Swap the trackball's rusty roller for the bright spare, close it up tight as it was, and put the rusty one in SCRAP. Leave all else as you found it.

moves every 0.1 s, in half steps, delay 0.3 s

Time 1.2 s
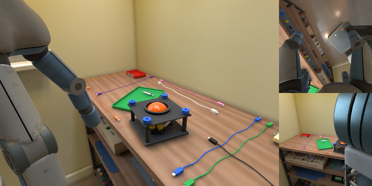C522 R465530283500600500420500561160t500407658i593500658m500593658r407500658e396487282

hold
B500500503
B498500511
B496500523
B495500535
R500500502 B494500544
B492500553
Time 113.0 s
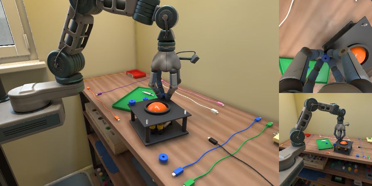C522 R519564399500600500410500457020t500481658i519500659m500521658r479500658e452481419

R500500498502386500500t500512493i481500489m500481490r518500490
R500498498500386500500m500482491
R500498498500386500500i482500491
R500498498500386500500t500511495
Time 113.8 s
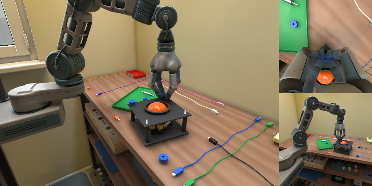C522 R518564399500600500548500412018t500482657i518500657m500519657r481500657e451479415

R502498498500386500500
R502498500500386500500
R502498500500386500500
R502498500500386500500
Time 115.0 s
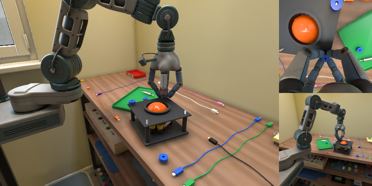C522 R518564399500600500513500599018t500482657i518500658m500519657r481500657e450477407

R500498500502386500500
R500498500502394500500
R500498502500432498500
R500498502500474498500
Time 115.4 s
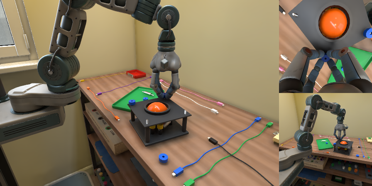C522 R519564399499600500436500577018t500482657i518500658m500519657r481500657e450477403

hold
hold
Rt500508496i486500493m500486493r513500494
R500498500500508500500t500503499i495500498m500495498r504500498
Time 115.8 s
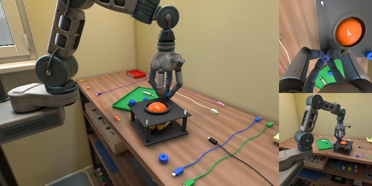C522 R519564399500600500411500545018t500482657i518500658m500519657r481500657e450477401

R500498500500546500500t500499500i501500500m500501500r499500500
R500498500500588500500t500497500i503500500m500503500r497500500
R500500502500610500500t500495500i505500500m500505500r495500500
R500500500500614500500t500494500i507500500m500505500r494500500
R500500500500616500500i506500499r497500500
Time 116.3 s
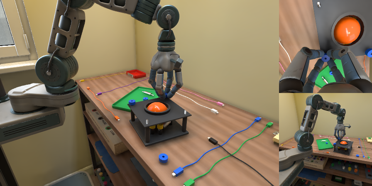C522 R519563399500600500417500556020t500481657i519500658m500520658r480500657e450477402

R498500500500616500500i503500499m500501500
R498500500500614500500i500500499
R500500500500614502500i499500500
R500500500500614502500
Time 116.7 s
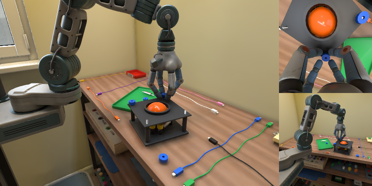C522 R519563399500600500485500599032t500475657i526500658m500526658r474500657e450477405

R500500500500614500500
R500500500500614500500
R500500500500614500500
R500500500500614500500
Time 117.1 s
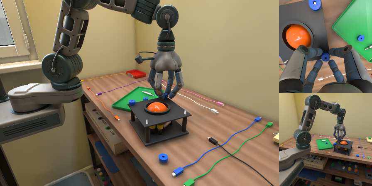C522 R519563399500600500563500578032t500474657i526500657m500526658r474500657e450477408

R500500500500614500500
R500500500500614500500
R500500500500614500500
R500500500500614500500
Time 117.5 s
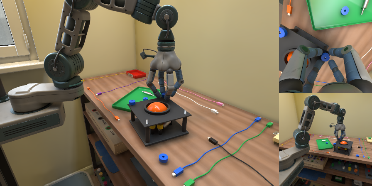C522 R519563399500600500600500505032t500474657i526500657m500526658r474500657e450478411

R500500500500614500500
R500500500500614500500
R500500500500614500500
R500500500500614500500
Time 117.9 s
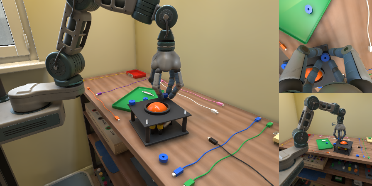C522 R519563399500600500571500429032t500474657i526500657m500526658r474500657e451478414

R500500500500614500500
R500500500500614500500
R498500500500614500500
R500500500500614500500
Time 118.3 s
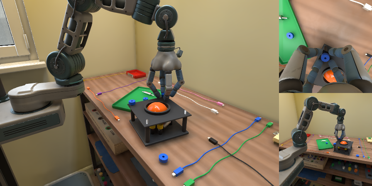C522 R519564399500600500506500400032t500474657i526500657m500526658r474500657e451479416

R500498500500608500500
R500500500500568500500
R500500500500526500500
hold
